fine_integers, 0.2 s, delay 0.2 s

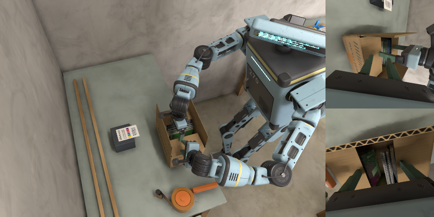R 561 59 142, 0 -1 -100, 3 -100 1, 110. L 572 184 184, 2 -78 -63, -26 -61 75, 37. Base. Camera 857 686 1211, -20 -58 -79, -96 29 3
56101,5885,14189,31291,468,-10,10979,57201,18381,18379,22371,-2849,1678,3659,0,0,0

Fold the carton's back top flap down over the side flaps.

56076,5886,13983,31357,480,-24,10987,53509,19158,21866,19855,-7025,3758,7379,6,-15,-4
